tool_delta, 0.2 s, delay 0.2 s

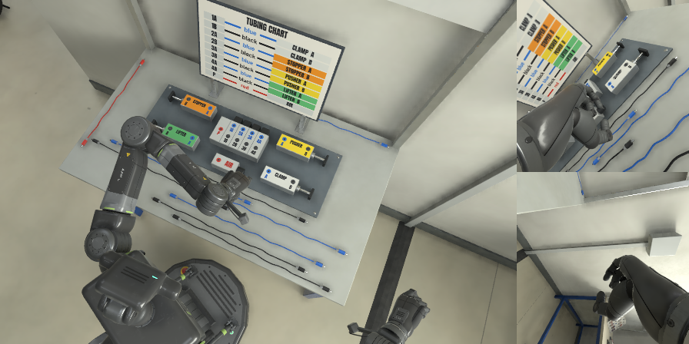R 466 1091 -16, 72 69 -5, 26 -20 94, 13, tips 17 27 106, 17 67 107, 6 43 74, -10 40 67, -22 39 60. L -61 1118 354, -7 100 5, -62 0 -78, 12, tips 17 -27 106, 18 -66 107, 6 -43 74, -10 -40 66, -21 -39 60. Base. Camera 2094, 0 93 36, 100 0 0

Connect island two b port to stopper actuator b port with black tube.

R533476496528547526500t500500500i500500500m500500500r500500500l500500500 L500500500500500500499t500500500i500500500m500500500r500500500l500500500
